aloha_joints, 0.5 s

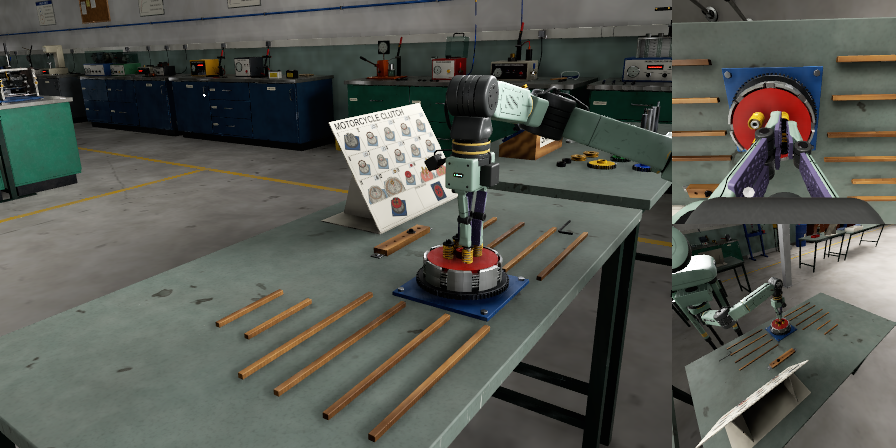R joints -24 107 -81 83 106 -101 -84, 438 514 117, 1 0 -100, -24 97 0, 5. Torso joints 608. Base. Camera -206 1265 468, 77 -55 -31, -59 -80 -4
[-0.421, 1.869, -1.415, 1.446, 1.847, -1.759, -1.466, 0.05, 0.608, 0.000, 0.000, 0.000]

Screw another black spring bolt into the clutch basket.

[-0.412, 1.955, -1.510, 1.436, 1.943, -1.683, -0.308, 0.05, 0.607, 0.000, 0.000, 0.000]
